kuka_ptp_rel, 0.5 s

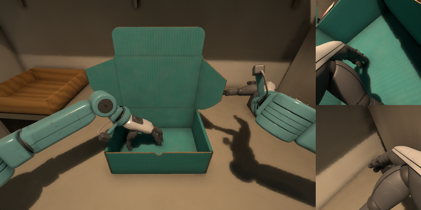R joints 68 51 -52 129 9 -93 145, 595 -255 222, 86 35 -37, 37 -93 0, 96, tips 14 -16 121, 21 104 125, 4 106 125. L joints 76 28 -66 88 84 -65 -27, 539 49 16, 1 -1 -100, -22 98 -2, 96, tips 16 5 123, 22 -106 124, 4 -106 125. Torso joints 243. Base. Head 0 36. Camera 180 -1 452, 81 0 -58, 0 -100 0

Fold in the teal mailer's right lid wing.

R: PTP_REL {A1 -0.51, A2 0.86, A3 0.38, A4 0.51, A5 0.80, A6 2.35, A7 -0.53}
R: SET_thumb({thumb_x 3.1, thumb_y 6.5, thumb_z 2.8})
L: GRIP(96.0)
